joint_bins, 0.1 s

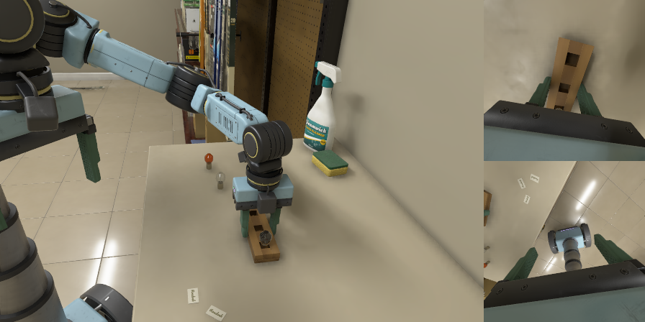R joints 96 17 -82 96 -83 99 -100, 416 -21 242, 0 0 -100, 0 -100 0, 110. L joints 60 36 -60 69 64 -91 -19, 543 301 20, -1 0 -100, 71 70 0, 50. Torso joints 366. Camera 794 -171 492, -47 73 -50, 83 56 4

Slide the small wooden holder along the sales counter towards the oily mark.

128 128 128 128 128 128 128 255 127 134 128 128 130 129 123 109 128
